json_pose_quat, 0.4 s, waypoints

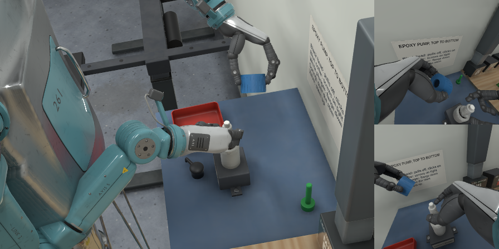R 407 11 163, 40 69 -61, 86 -51 0, 20, tips 15 22 125, 16 71 125, 6 44 74. L 483 90 222, -13 -66 -74, -99 6 12, 45, tips 16 -16 124, 22 -76 125, 4 -76 125. Camera 337 -719 955, -1 70 -72, 98 -12 -13
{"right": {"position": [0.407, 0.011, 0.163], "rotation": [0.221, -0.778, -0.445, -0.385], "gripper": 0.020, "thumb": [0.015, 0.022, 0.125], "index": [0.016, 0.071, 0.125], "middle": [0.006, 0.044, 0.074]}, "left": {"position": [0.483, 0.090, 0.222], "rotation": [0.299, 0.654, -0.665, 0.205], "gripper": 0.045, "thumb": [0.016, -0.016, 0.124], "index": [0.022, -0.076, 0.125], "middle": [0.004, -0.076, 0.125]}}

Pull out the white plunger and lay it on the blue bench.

{"right": {"thumb": [0.015, 0.021, 0.124], "index": [0.015, 0.071, 0.125], "middle": [0.006, 0.044, 0.075]}, "left": {"position": [0.500, 0.106, 0.216], "rotation": [0.348, 0.568, -0.706, 0.241], "gripper": 0.030, "thumb": [0.018, -0.038, 0.120], "index": [0.020, -0.062, 0.122], "middle": [0.004, -0.069, 0.123]}}
